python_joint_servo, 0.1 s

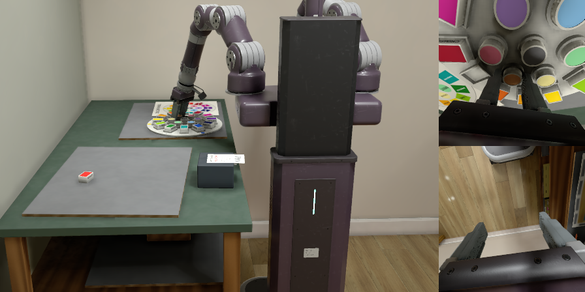R joints -24 40 14 104 0 21 24, 412 -35 77, 0 0 -100, 0 100 0, 94. L joints 24 45 34 68 -25 18 48, 519 429 43, 21 23 -95, -76 65 -1, 38. Torso joints 733. Base. Camera -1643 347 637, 95 -4 -32, -4 -100 0
right.servo_j([-0.411, 0.705, 0.245, 1.822, -0.001, 0.370, 0.412])
right.gripper.move(0.094)
left.servo_j([0.426, 0.786, 0.592, 1.188, -0.435, 0.310, 0.838])
left.gripper.move(0.038)
torso.move(0.733)
base.move(0.000, 0.000, 0.000)

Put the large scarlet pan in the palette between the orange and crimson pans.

right.servo_j([-0.411, 0.704, 0.246, 1.823, -0.001, 0.369, 0.412])
left.servo_j([0.426, 0.757, 0.588, 1.209, -0.423, 0.319, 0.826])
